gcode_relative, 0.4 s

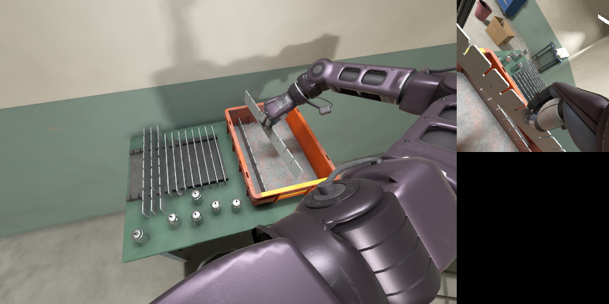R 383 -379 203, 22 2 -98, 19 98 6, 0, tips 13 34 104, 20 45 105, 5 46 105, -8 36 47, -18 35 43. Base. Head -33 56. Camera 110 -43 660, 47 -30 -83, -55 -84 0

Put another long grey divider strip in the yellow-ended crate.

G91 G1 X2.9 Y0.7 Z-32.9 A0.1 B0.0 C0.5 S0.0
